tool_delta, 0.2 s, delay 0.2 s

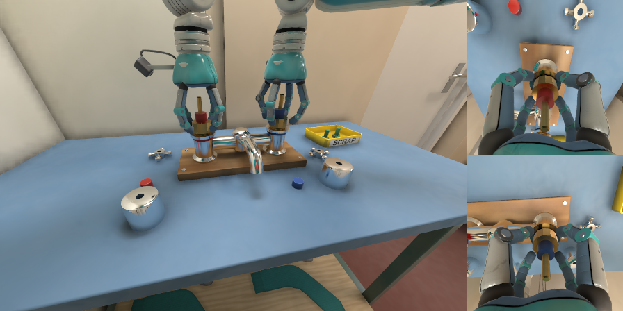R 106 103 364, 1 100 0, 80 -1 -60, 51, tips 0 -32 123, 32 0 123, 0 32 123, -32 0 123. L -72 108 330, -1 100 -1, -86 0 51, 50, tips 0 32 123, 32 0 123, 0 -32 123, -31 0 123. Base. Camera 213, 0 50 87, 100 0 0

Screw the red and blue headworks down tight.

R500500501500500499499t500500500i501500500m500500500r500500500 L500500500500500479499t500501499i501500499m500500500r499500500 B500500500
